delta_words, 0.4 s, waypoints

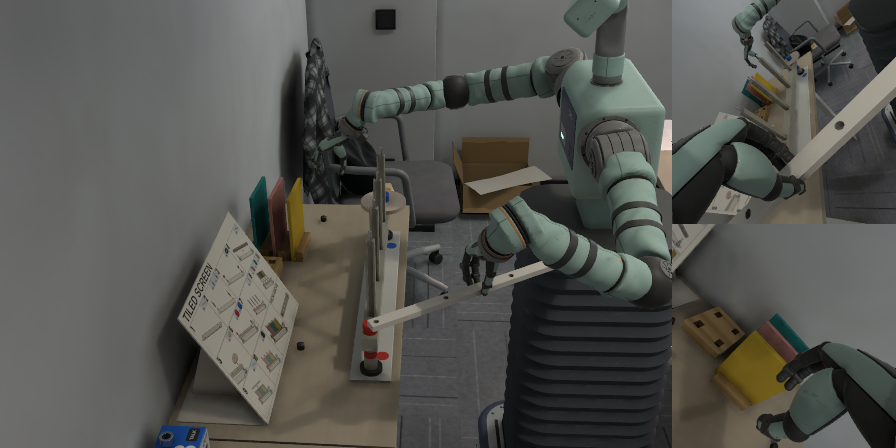R -51 899 1867, 0 100 -1, -98 0 18, 39, tips 12 14 104, 17 66 105, 3 66 105. L 226 814 1194, 0 100 0, 46 0 -89, 17, tips 12 -27 106, 18 -56 105, 4 -57 107. Base. Camera 1146, -2 49 87, 100 4 0

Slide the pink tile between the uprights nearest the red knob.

R right 3 up 2 tipaway 0 open 1t500500500i500500500m500501500 L right 3 up 1 tipaway 0 close 15t500485496i500507498m500508497 B552499500
